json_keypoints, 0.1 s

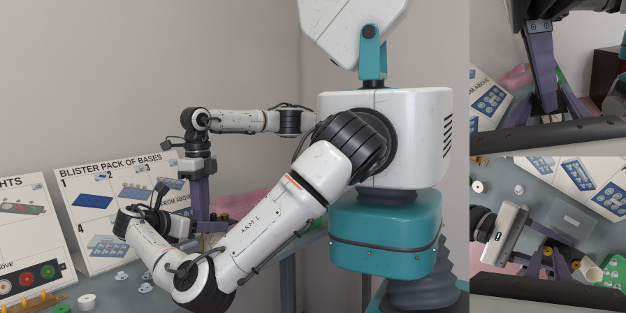R 486 51 129, 0 0 -100, 17 -99 0, 24. L 479 14 107, -16 -95 -26, -99 17 0, 72. Base. Camera -132 840 439, 54 -83 -15, -84 -54 -4
{"right": {"points": [486.2, 51.2, 248.7, 482.3, 72.6, 128.6, 489.7, 29.4, 128.7]}, "left": {"points": [498.6, 128.2, 138.5, 434.0, 21.9, 106.8, 524.2, 6.4, 107.0]}, "base": [0.0, 0.0, 0.000]}

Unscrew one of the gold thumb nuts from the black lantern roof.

{"right": {"points": [485.5, 51.2, 248.7, 476.5, 62.8, 128.6, 494.5, 39.0, 128.7]}, "left": {"points": [498.7, 128.2, 138.3, 439.0, 20.9, 106.8, 519.4, 7.2, 106.9]}, "base": [-0.3, 0.0, 0.000]}
